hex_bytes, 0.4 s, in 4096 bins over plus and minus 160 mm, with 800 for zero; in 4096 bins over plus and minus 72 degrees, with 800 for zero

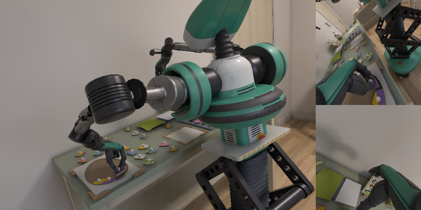R -11 231 1334, 0 100 0, -51 0 86, 96, tips 15 -12 123, 21 106 124, 4 106 125, -13 107 122, -28 104 102. L -237 455 768, -2 100 -1, -73 -2 -68, 6, tips 15 -36 125, 23 -57 125, 7 -57 126, -10 -41 61, -22 -40 55. Base. Camera 1354, -5 28 96, 99 17 0

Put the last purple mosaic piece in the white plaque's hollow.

80080080080080080000080080080080080080080080080080080080080080080081281A8B28077F480FFFF800800800800800800800800800800800800800800800800800800
